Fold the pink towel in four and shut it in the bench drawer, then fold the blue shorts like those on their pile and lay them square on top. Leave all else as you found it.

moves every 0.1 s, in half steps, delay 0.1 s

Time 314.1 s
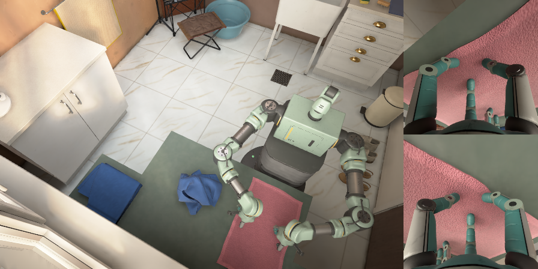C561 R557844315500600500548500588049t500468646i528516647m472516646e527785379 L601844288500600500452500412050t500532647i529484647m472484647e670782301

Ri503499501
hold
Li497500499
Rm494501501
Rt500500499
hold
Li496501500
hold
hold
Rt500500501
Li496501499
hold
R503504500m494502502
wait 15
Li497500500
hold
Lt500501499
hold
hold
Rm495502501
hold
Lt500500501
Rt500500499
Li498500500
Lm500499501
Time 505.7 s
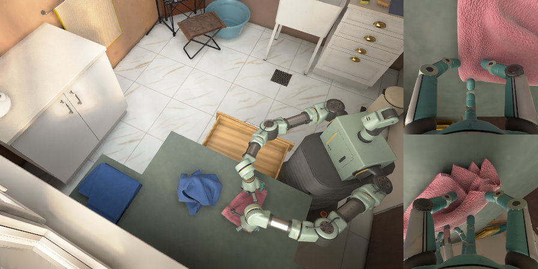C561 R573837343533590472582458461059t500462647i533519646m468519646e593791418 L558841305500600500497500600046t500530646i527485646m473485647e626773287

R510502498522502516500
R508502500520500514500 Lm501500500
hold
hold
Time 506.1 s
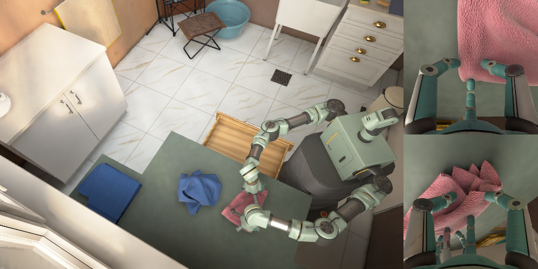C561 R574837343527594481584468456059t500462647i533519646m468519646e593788415 L558841305500600500497500600046t500530646i527485646m473485647e626773287

R502498502502500502500
Rt500506500i496498500m504498500 Lt500496500i496502500m505502500
R504498502
Rt500506500m504498500 Lt500496500
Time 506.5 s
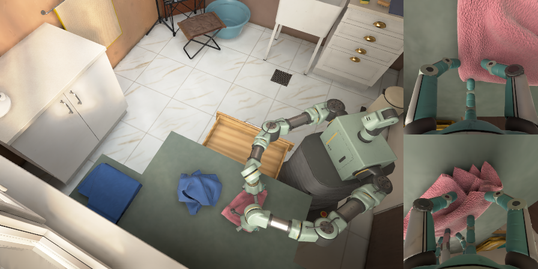C561 R573837343525595483585470456055t500465647i531518646m469518646e594788414 L558841305500600500497500600042t500529646i525486646m475486646e626773287

Rt500506500i496498500m504498500 Lt500495500i496502500m504502500
Rt500506500m504498500 Li496502500m504503500
Rt500506500i496498500m504498500 Lt500495500i496502500m504503500
Rt500506500i496498500m504498500 Lt500495500i496502500m504503500
